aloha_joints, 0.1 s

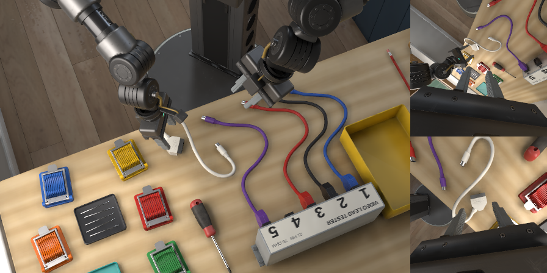R joints 102 -20 -121 73 -44 24 -99, 473 168 83, -9 23 -97, 94 34 -1, 60. L joints -10 126 24 123 -47 40 140, 416 345 349, 14 -39 -91, 31 89 -33, 33. Torso joints 611. Camera 974 600 1417, -37 -23 -90, -50 86 -2
[-0.181, 2.198, 0.413, 2.147, -0.821, 0.700, 2.436, 0.30, 1.785, -0.341, -2.111, 1.271, -0.765, 0.425, -1.723, 0.55, 0.611]

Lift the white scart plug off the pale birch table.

[-0.181, 2.198, 0.413, 2.146, -0.822, 0.700, 2.436, 0.30, 1.779, -0.345, -2.115, 1.267, -0.763, 0.422, -1.725, 0.55, 0.611]
